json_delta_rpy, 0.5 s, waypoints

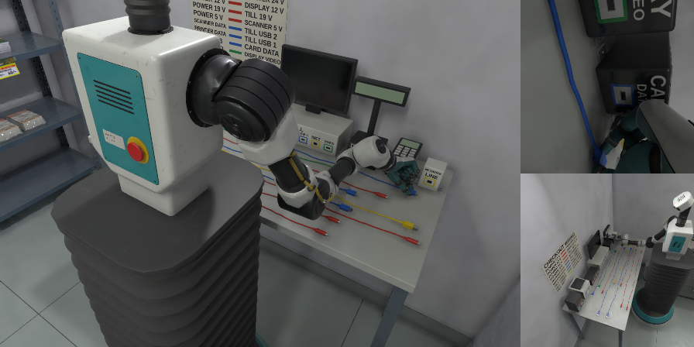R 588 -399 13, 1 -69 -72, 100 1 0, 4, tips 15 33 124, 16 60 125, 6 44 68, -10 40 60, -21 40 54. Base. Camera -409 -453 695, 69 42 -59, 53 -84 3

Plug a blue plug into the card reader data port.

{"arm": {"position": {"x": -13.2, "y": 3.7, "z": 32.0}, "rotation": {"roll": 0.0, "pitch": 0.0, "yaw": 6.8}, "grip": 0.00, "thumb": {"thumb_x": 1.0, "thumb_y": 7.5, "thumb_z": -2.0}, "index": {"index_x": 1.3, "index_y": -7.3, "index_z": -2.0}, "middle": {"middle_x": 0.0, "middle_y": 0.6, "middle_z": -3.9}, "ring": {"ring_x": -0.9, "ring_y": 1.5, "ring_z": -2.9}, "little": {"little_x": 0.0, "little_y": 1.0, "little_z": -2.0}}, "base": {"forward": 0.1, "left": 0.0, "turn_left": 0.0}}
